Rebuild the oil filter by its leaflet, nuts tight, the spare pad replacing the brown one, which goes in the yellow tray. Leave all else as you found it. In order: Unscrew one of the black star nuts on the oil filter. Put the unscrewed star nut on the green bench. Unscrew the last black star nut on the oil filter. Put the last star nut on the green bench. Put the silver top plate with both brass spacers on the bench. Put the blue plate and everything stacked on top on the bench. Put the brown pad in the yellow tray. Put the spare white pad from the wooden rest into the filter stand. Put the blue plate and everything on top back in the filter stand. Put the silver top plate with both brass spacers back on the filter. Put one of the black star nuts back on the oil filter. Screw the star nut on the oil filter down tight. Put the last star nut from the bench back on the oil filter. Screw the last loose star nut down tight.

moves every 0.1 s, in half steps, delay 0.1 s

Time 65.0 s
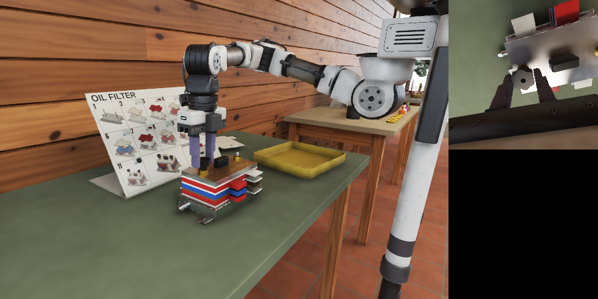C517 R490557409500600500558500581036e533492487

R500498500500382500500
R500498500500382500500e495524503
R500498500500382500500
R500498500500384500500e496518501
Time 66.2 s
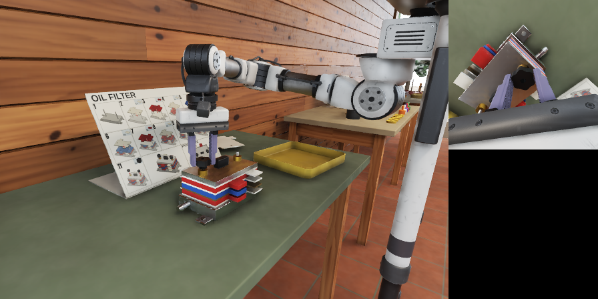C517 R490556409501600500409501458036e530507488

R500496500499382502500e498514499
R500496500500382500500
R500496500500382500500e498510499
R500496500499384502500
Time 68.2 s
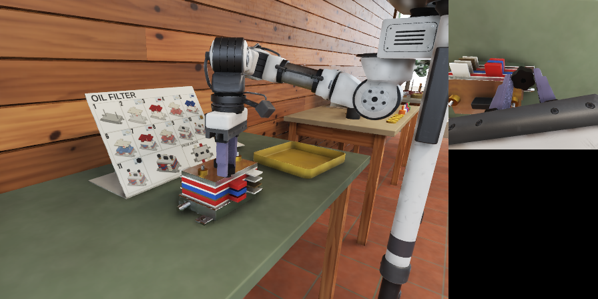C517 R505557390500600501455501411036e525498478

R529598464498570499500e479540471
R520596474500564500500
R513582485500548500500
R505562495500530500500
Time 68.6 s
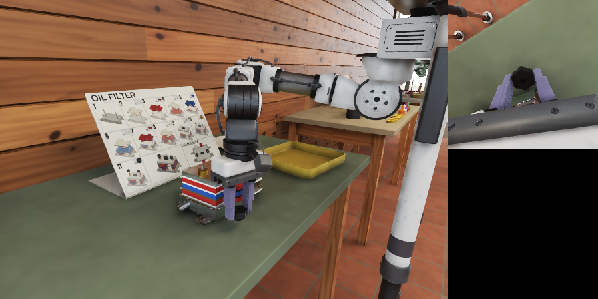C517 R510577382500600501418501443036e520507471

R500534500499514502500
R500514500499504502515
R500502500
hold
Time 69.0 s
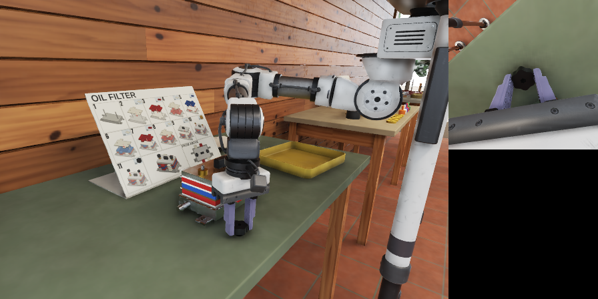C517 R511584382499600500413500451037e519512471

hold
hold
hold
R500468500500508500500
R501436502500522500508e506464508
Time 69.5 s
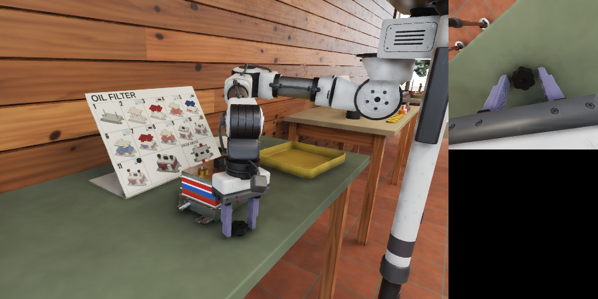C517 R511583382500600500413500451051e519512471

R508420515500556500500e515446521
R517418530499588498500e524444532
R522422548499604498500e536446548
R522428562500606500500e548446559
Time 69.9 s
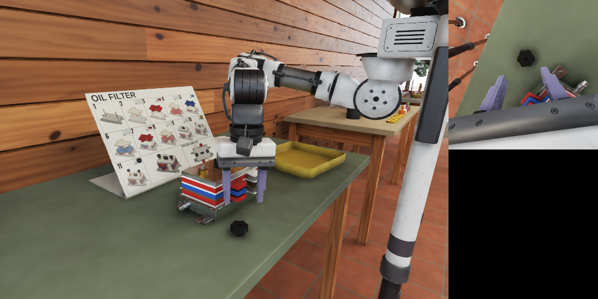C517 R513566387500600500400500498059e522502475

R517438573500606500500e558448566
R507448579501606498500e564450566
R492458579501606498500e564458560
R476466576501606498500e553492556
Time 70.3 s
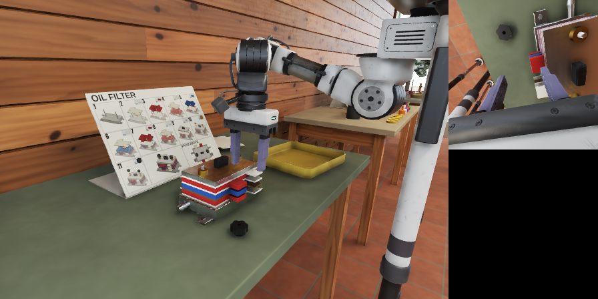C517 R515553403500600500429500570059e534491488

R461476570501606498500e541504545
R453486562500606500500
R452494551500606500500e519506520
R456502539500602500500e509512513
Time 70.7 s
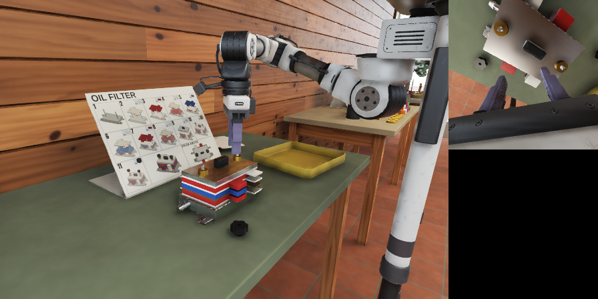C517 R507548417500600500501500600059e545488498

R466512526500594500500e505498504
R477514514500580500500e505486497
R490508506500546500500
hold
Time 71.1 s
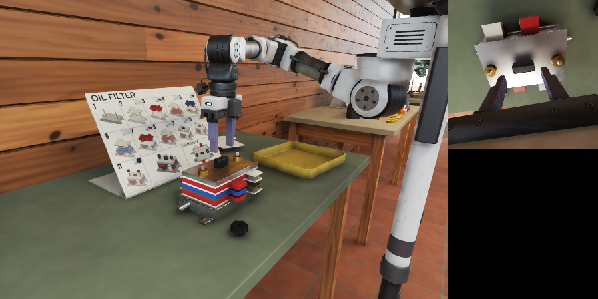C517 R501551422500600500561500580059e546488500

hold
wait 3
R501500498
R501500498500502500500
hold
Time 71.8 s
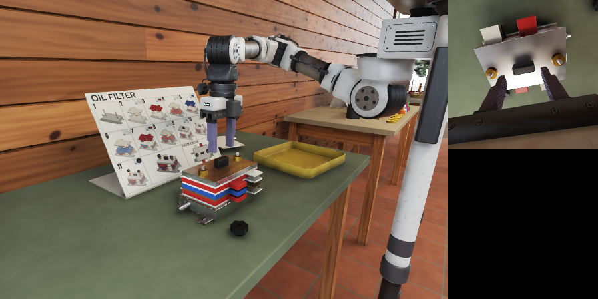C517 R501551422500600500562500578059e546488500

hold
R501520502
R501540502502500501500
R500546500
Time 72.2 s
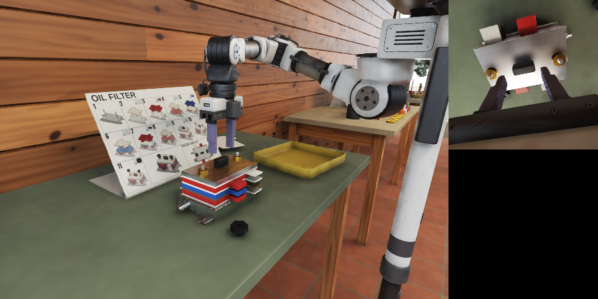C517 R501552422500600500563500578059e546489500

R500542500
R502528501
R500512500
hold
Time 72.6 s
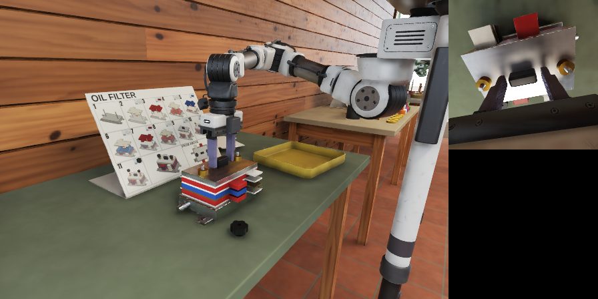C517 R501561422500600501563499578059e544493500

hold
R500500500500500500475
hold
hold
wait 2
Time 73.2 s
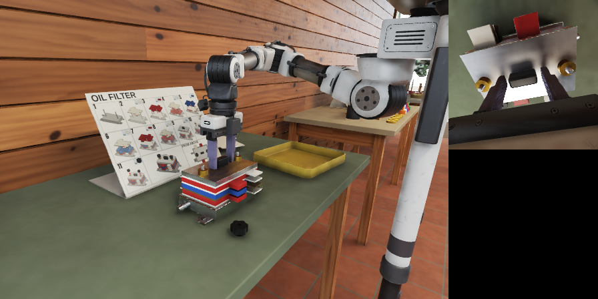C517 R501561422500600501563500578055e544493500

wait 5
R500498500
R500492500
R500482500
R500466500e507478498
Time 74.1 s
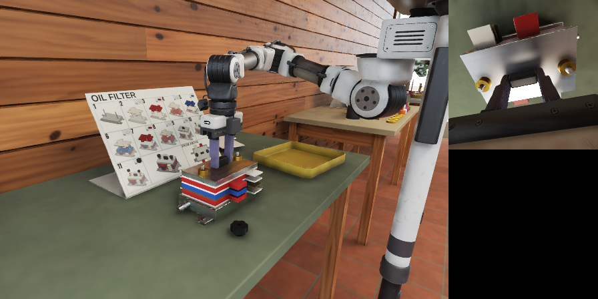C517 R501561422500600501563499578044e544493500

R500456500
R500450500
R500456500
R501474498
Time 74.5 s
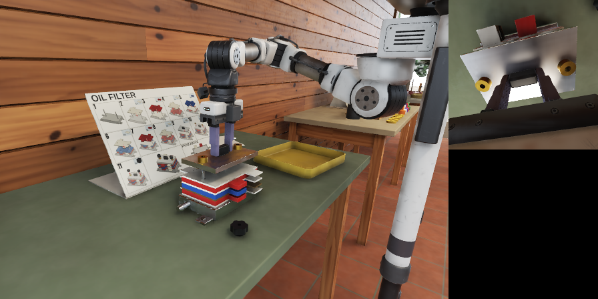C517 R501552422500600500563500578044e546489500

hold
R500496500
hold
R501492502499502502500
R504484509499504502500e507510510
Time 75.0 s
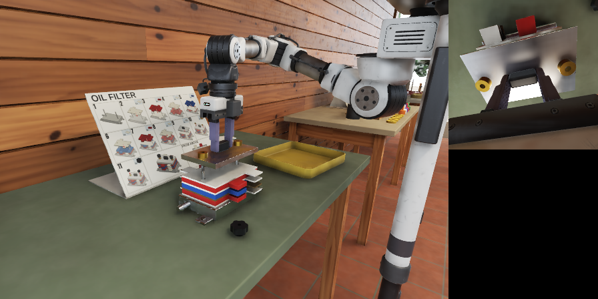C517 R501551422500600501563499578044e546488499

R509476521500508500500e512520518
R514476537500514500500e527516529
R520478555500520500500e548502536
R525484572500526500500e567496544
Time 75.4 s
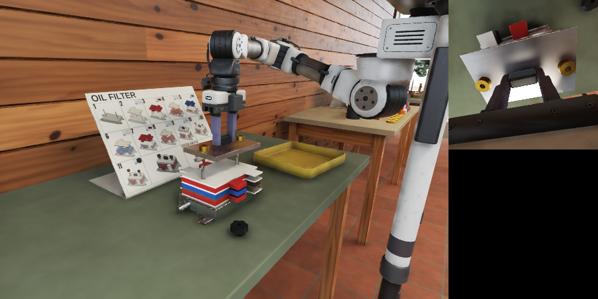C517 R503547427500600500568500574044e550491503

R528488583500532500500e579496545
R531492590501534498500e586502547
R532494592501534498500e590502542
R533498595500534500500e595504537
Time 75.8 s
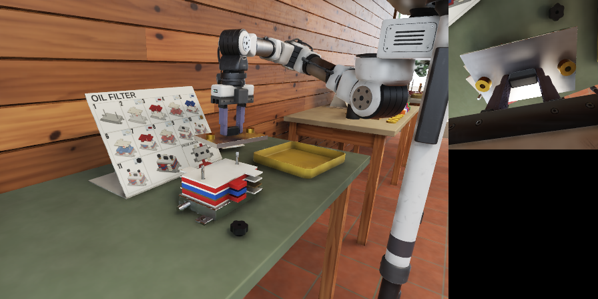C517 R509545444500600500582500557044e566491513

R533502595500536500500e595506531
R532504594500536500500e591506524
R532504594500534500500e589508517
R532504594501534498500e585510514
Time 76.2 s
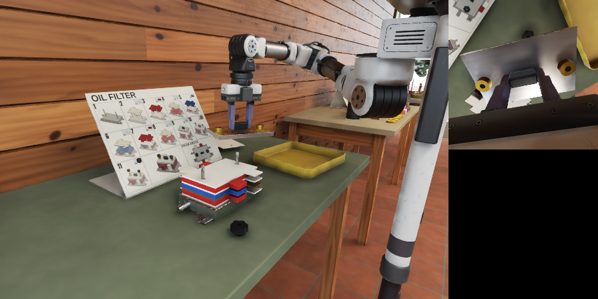C517 R516546464500600500594500533044e586492520

R534506593501536498500e581510508
R532508592502536501500e578508503
R532508592502534501500e575510500
R532510592500534500500e569508497
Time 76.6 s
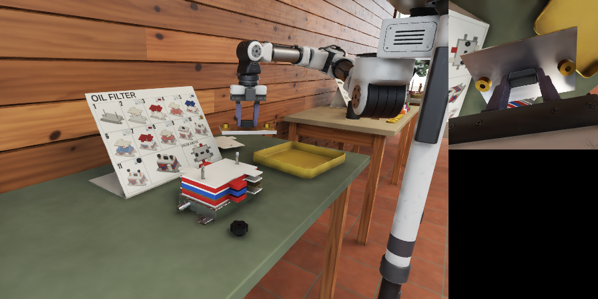C517 R523548485500600500600500507044e604495522

R532512594500534500500e562508495
R532512592500534500500e555514495
R532512592500534500500e550512493
R532514592502534501500e544508492
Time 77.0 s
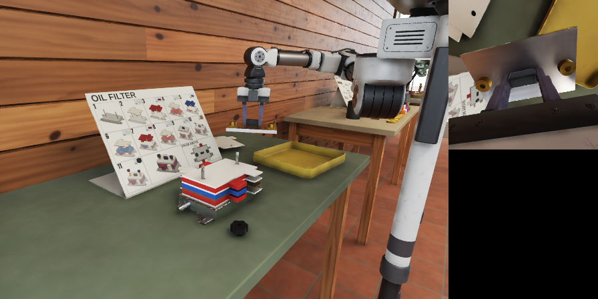C517 R530552505500600500598500481044e618498521

R532516592502534501500e540510492
R530518592500534500500e531512494
R531520590500534500500e526512495
R531524590500534500500e522512496
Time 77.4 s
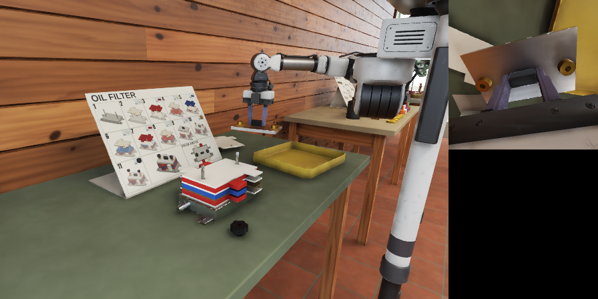C517 R537557525500600500590500456044e627501520

R531524590500534500500e515514498
R531528588502532501500e511516499
R530532585502532501500e504516501
R528538579500530500500e501522502
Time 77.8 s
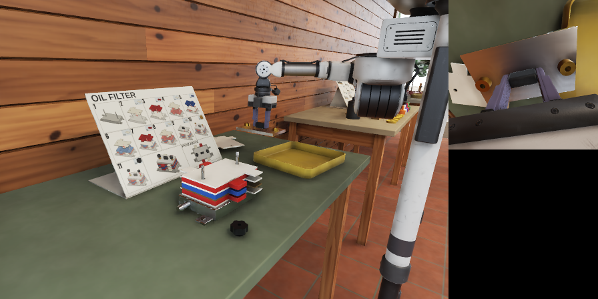C517 R544563544500600500576500435044e630505520

R524540571502526501500e495522505
R518544555502520501500e495524505
R511542536502514501500e495526505
R505538518500506500500e495518503
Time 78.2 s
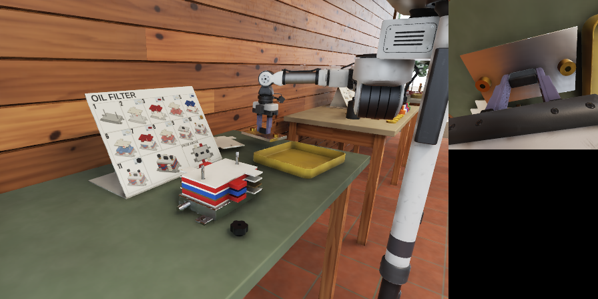C517 R549573560500600500562500421044e630510520

R502532507500502500500
R500518500
R498508499500500500515
hold
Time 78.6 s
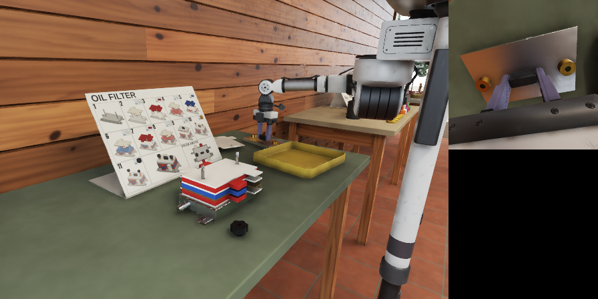C517 R550581562500600500559500419044e630514521

hold
hold
hold
hold
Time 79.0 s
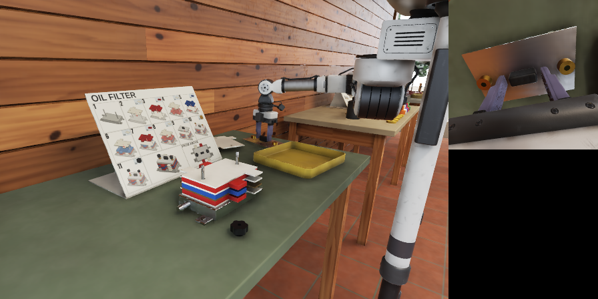C517 R550581562500600500559500419059e629514521

hold
hold
R501470498
R496440491500498500492
R484428468500490500500e499460498
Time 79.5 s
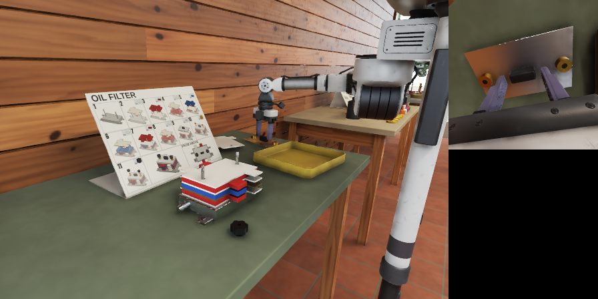C517 R550577562500600500559500419059e630513521

R470436444500480500500e497458497
R459450418500470500500
R454464400500464500500
R452474391498462499500e482486503
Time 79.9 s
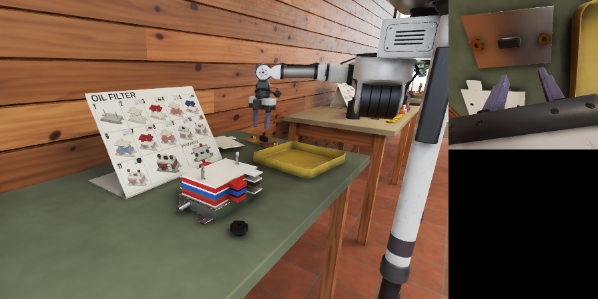C517 R543564548500600501572501431051e629505520

R451478388498460499500e474482505
R452484384498460499500e465486507
R456488384498460499500e462492508
R458490384500460500500e456492508
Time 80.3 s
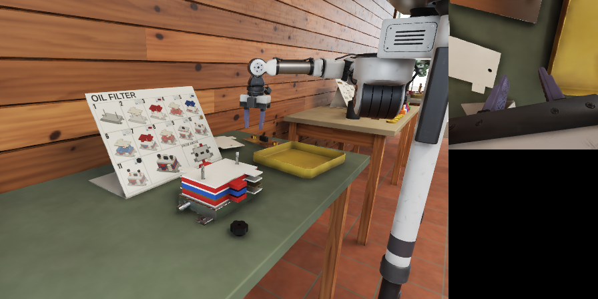C517 R533560524500600500589500455051e624502521

R460492383500460500500e443496509
R463496381498460499500e440496508
R465496382498460499500e432494506
R467496381500460500500e424494503
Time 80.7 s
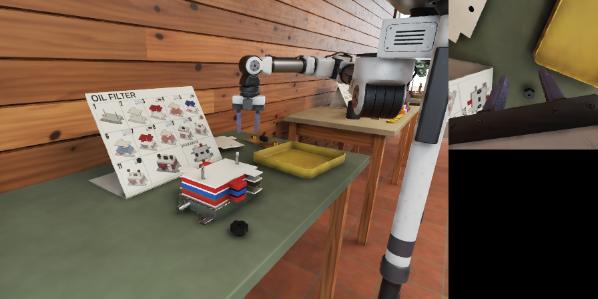C517 R524558498500600500599500484051e612501523

R470498379500460500500e417492499
R472500378498460499500e412496496
R476500379498460499500e405498490
R478500379498460499500e402496485
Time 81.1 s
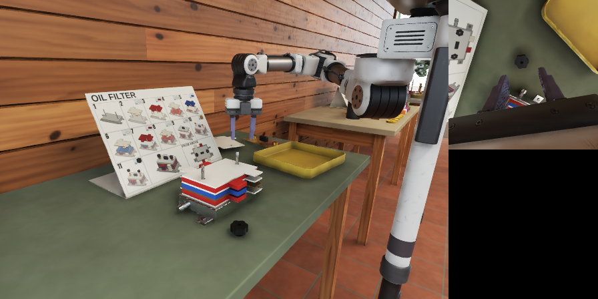C517 R518558472500600501599500514051e594499523

R480502378498460499500e395494474
R483502377499460502500e395496468
R485504377499460502500e393498459
R487504378498460499500e390498448
